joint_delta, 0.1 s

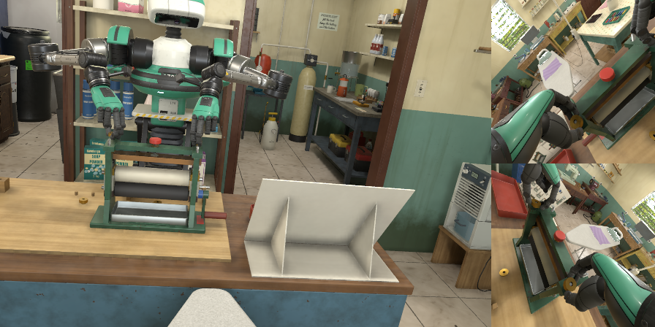R joints 80 48 -77 95 78 -60 9, 547 -131 280, 0 -1 -100, 79 61 0, 22, tips 14 28 125, 23 66 125, 7 64 125, -10 43 56, -22 41 51. L joints 79 44 -76 101 57 -72 47, 546 122 281, 0 1 -100, -98 18 0, 22, tips 16 -26 124, 24 -64 126, 6 -62 126, -10 -43 56, -22 -41 51. Torso joints 426. Base. Camera 1789 88 630, -94 14 -31, 11 99 12

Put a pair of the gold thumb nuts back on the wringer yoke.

R491478501562296397869497t501502500i499499500m500499500r500500500l501500501 L485524524440692607132497t500498500i500502500m500500500r500500500l501501501 B500500500
